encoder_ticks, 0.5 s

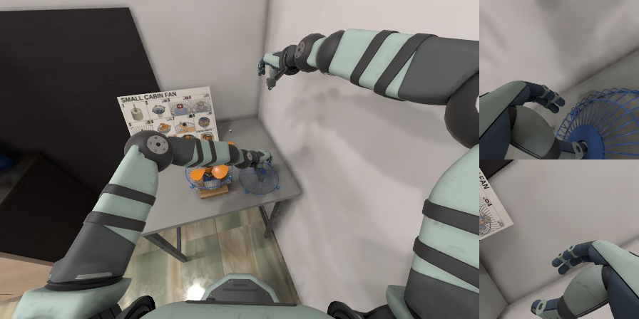R joints 147 6 22 75 2 -13 -26, 685 -75 400, 46 9 -88, 78 44 45, 48, tips 13 8 105, 20 69 105, 5 69 105, -9 34 55. L joints 105 0 46 78 10 12 -48, 597 -101 58, 18 -17 -97, -72 65 -25, 54, tips 13 -6 104, 20 -73 105, 5 -73 105, -8 -34 56. Torso joints 690. Base. Camera 134 1 621, 66 1 -75, 2 -100 0
3726,2116,2295,2896,2066,1904,1754,48,13,8,105,20,69,105,5,69,105,-9,34,55,3244,2052,2571,2938,2162,2180,1504,54,13,-6,104,20,-73,105,5,-73,105,-8,-34,56,690,0,0,2048

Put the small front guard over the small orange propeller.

3726,2116,2295,2896,2066,1904,1754,49,13,8,105,20,69,105,5,69,105,-9,34,55,3227,2043,2565,2919,2154,2180,1500,54,13,-6,104,20,-72,105,5,-73,105,-8,-34,56,690,0,0,2048
